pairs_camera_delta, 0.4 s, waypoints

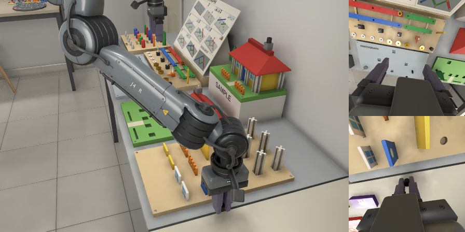R 116 218 729, 2 83 55, 96 -18 24, 15. L -77 -348 1274, 1 83 55, 30 53 -80, 94. Base. Camera 611, -1 -83 -55

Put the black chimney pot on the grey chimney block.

R: position x=-1 y=-92 z=+11 rotation rx=+0.0 ry=-0.1 rz=+0.1 grip=-14 | L: position x=+0 y=+0 z=+0 | base forward=+0 left=+0 turn_left=+0.0
